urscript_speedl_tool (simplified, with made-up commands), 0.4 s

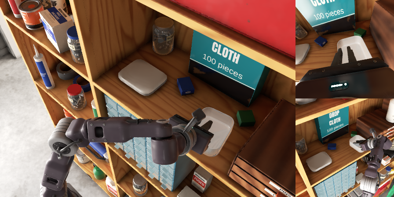R 150 684 480, 48 56 67, 81 0 -58, 20. Camera 2027, -1 77 64, 100 2 0

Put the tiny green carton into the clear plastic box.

speedl(in_tool([0.076, 0.029, -0.025, -0.17, 0.01, 0.10]), a=5)
rq_move(208)
